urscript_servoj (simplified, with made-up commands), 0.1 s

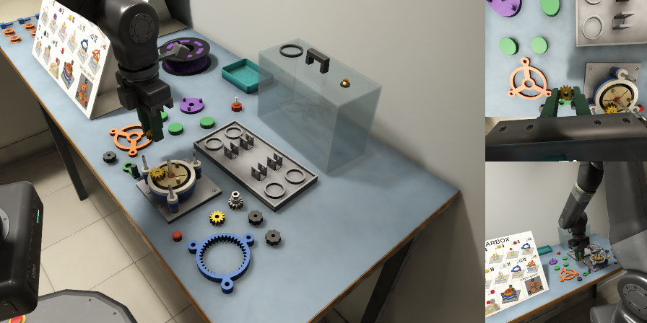R joints -27 28 108 0 44 0, 421 109 74, 0 0 -100, 45 -89 0, 25. Torso joints 458. Base. Camera 407 -542 567, 22 70 -68, 95 -31 -1
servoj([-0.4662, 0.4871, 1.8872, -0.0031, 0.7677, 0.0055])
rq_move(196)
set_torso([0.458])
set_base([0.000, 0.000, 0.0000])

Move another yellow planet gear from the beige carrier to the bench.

servoj([-0.4714, 0.5726, 1.9139, 0.0004, 0.6542, 0.0788])
rq_move(254)
set_base([0.000, 0.000, 0.0001])
